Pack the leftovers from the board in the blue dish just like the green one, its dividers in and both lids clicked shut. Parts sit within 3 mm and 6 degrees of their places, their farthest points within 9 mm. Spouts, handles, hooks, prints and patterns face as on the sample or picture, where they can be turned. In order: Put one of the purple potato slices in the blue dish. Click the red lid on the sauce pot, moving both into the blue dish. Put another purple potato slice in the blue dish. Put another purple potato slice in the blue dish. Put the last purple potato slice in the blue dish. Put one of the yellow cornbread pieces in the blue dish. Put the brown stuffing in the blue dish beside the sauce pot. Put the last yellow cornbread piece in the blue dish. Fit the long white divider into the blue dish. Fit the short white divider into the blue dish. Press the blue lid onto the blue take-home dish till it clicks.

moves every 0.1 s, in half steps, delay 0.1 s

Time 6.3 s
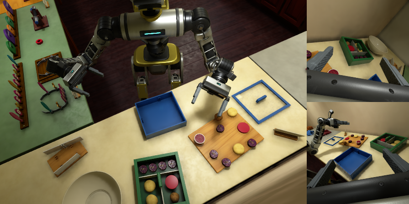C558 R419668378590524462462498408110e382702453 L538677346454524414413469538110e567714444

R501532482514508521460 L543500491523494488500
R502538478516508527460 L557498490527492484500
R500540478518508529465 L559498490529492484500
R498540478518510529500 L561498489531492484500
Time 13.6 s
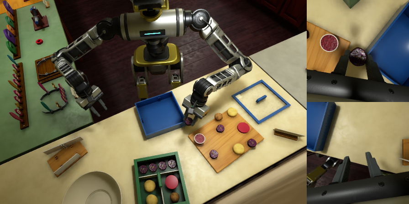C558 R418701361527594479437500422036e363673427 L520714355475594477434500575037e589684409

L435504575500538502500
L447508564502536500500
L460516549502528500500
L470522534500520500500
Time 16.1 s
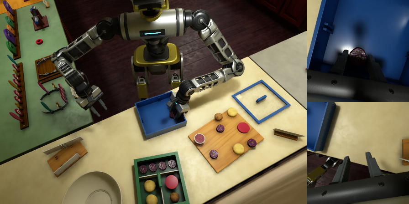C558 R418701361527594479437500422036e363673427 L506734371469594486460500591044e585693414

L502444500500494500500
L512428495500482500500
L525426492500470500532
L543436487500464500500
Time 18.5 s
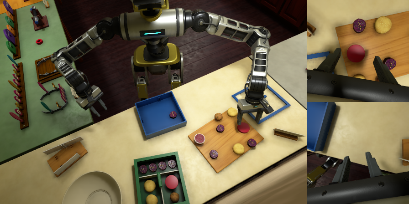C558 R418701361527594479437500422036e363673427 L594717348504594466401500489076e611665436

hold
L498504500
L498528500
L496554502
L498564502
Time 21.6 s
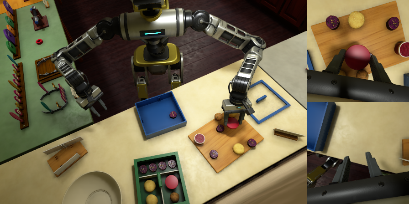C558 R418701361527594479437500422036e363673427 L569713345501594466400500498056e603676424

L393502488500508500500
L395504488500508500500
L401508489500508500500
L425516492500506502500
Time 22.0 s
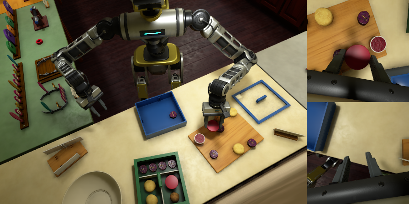C558 R418701361527594479437500422036e363673427 L546714343499594466400500504056e592683411

L452522496500504502500
L478518498
hold
hold
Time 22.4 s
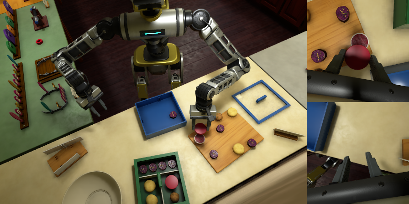C558 R418701361527594479437500422036e363673427 L537717342498594466400500506056e588686409

hold
L499502486
L498506472
L496510468
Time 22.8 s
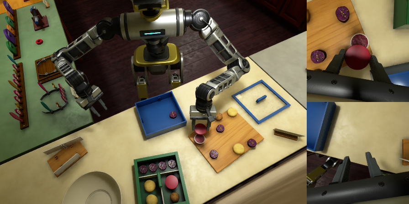C558 R418701361527594479437500422036e363673427 L537718340498594466400500506056e587686407

L498514470
L498516474
L499518480500500498500
L499520490
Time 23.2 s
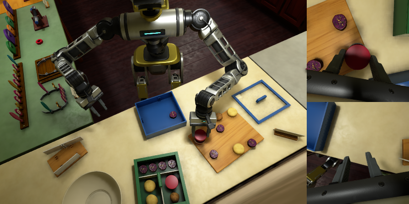C558 R418701361527594479437500422036e363673427 L537721334498594466400500506056e584686405

L500518496
L500516500
L500514500
L500514500
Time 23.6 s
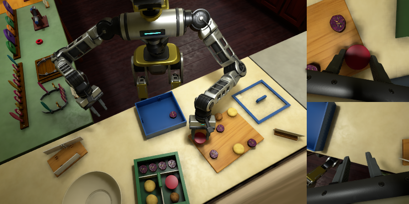C558 R418701361527594479437500422036e363673427 L536725333498594466400500506056e583688405

L500514500
L500516500
L502518500
R500500498 L502520502
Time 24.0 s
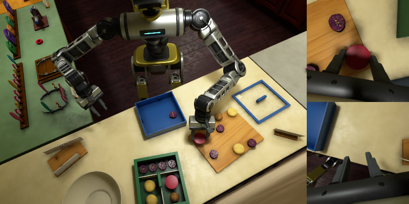C558 R418701361527594478437500422036e363673427 L536726333498594465400500506056e583688406

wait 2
L500524500
L500526500
L500530500
L500534502
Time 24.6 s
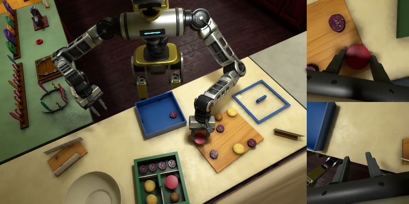C558 R418700361527594478437500422036e363673427 L536726333498594465400500506056e583688406

hold
hold
L500538502
L500542502
L500546502
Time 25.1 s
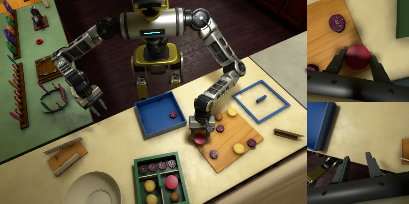C558 R418700361527594478437500422036e363673427 L536726333498593464400500506056e583688406

L500550502
hold
hold
L500520502506502500500
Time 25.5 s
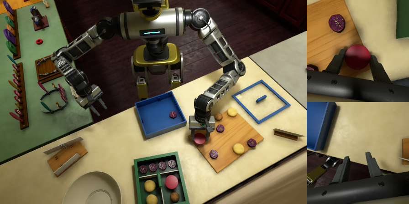C558 R418700362527594478437500422036e363673427 L536726333498593463400500506056e583688406

L498488502506504500500
L489448509506508500500
L471410514502510500500
L446416528500510500500e480488471
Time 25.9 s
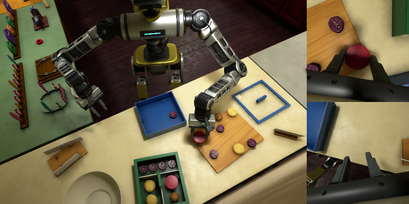C558 R418700361527594479437500422036e363673427 L533716334496594466401500511056e583685403

L425444540500510500500e468498470
L411472549500510500500e470490468
L406488551500510500500e471482466
L404498553500510500500e463484465
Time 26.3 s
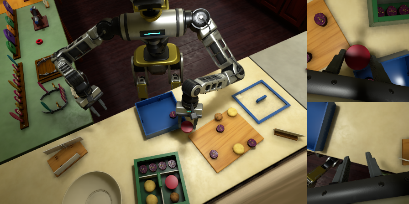C558 R418700361527594479437500422036e363673427 L515708344494594466402501518056e577683396

L404502553500510500500e457482463
L404504551500510500500e453478461
L409508547500510502500e449484466
L431518537502508502500e456500481
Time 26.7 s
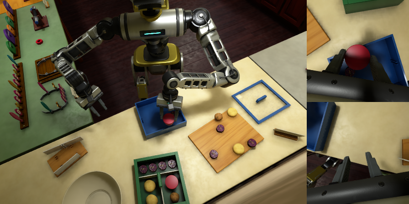C558 R418701361527594479437500422036e363673427 L495709355492594466403501525056e567679388

L456524525
L479516512500502500500
L494506502
hold
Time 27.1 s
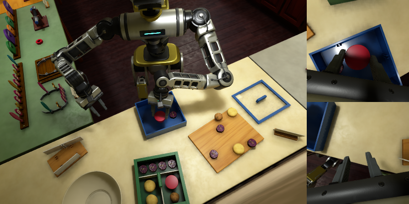C558 R418701361527594479437500422036e363673427 L489712358491594467404501528056e562681387

hold
L502522500500500502508
L502544498
L502558500
L502558500
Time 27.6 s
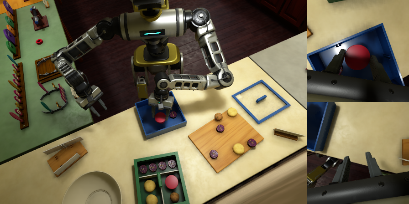C558 R418701361527594479437500422036e363673427 L489718358490594467404500528057e564684390

L502546500
L500530500
L500516500
L500510500500498500510
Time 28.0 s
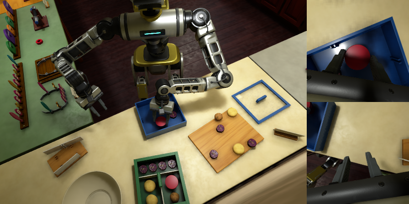C558 R418701361527594479437500422036e363673427 L489727358490594467404500528057e564686392

L500504500500498500506
hold
hold
hold
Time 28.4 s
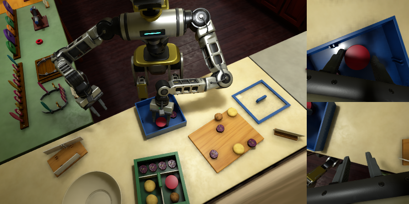C558 R418701361527594479437500422036e363673427 L489728358491594467404500527063e564687392

hold
L502472500500498500500
L508444497500492500500
L525436492500480500500
L547446486500470500495e523472490
